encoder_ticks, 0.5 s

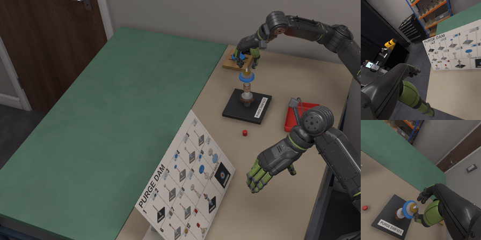R joints 144 93 -113 102 68 -93 39, 391 -561 225, 0 1 -100, 80 -59 -1, 33, tips 15 23 125, 24 71 125, 6 71 125, -10 40 66, -22 39 60. L joints 114 22 -70 81 -104 103 -124, 525 75 364, 0 0 -100, -100 0 0, 96, tips 15 12 123, 21 -106 124, 4 -106 125, -13 -107 122, -28 -104 102. Torso joints 397. Base. Camera 838 887 1459, -8 -71 -70, -97 21 -10
3692,3110,757,3208,2827,989,2495,33,15,23,125,24,71,125,6,71,125,-10,40,66,-22,39,60,3348,2293,1249,2967,860,3216,632,96,15,12,123,21,-106,124,4,-106,125,-13,-107,122,-28,-104,102,397,0,0,2048

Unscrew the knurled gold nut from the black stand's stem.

3656,2904,633,3127,2801,743,3174,33,15,23,125,23,71,126,6,71,125,-10,40,65,-22,39,60,3349,2293,1249,2968,860,3216,633,96,15,12,123,21,-106,124,4,-106,125,-13,-107,122,-28,-104,102,397,0,0,2048
